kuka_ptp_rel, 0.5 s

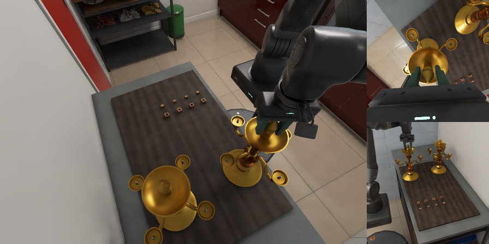R joints -52 26 77 0 77 169, 408 346 1174, 0 0 -100, 89 -45 0, 38. Torso joints 536. Base. Camera 686 476 1581, -18 -51 -84, -92 40 -4

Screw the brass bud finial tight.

PTP_REL {A1 0.18, A2 0.13, A3 0.02, A4 0.00, A5 -0.01, A6 -25.21}
GRIP(37.9)
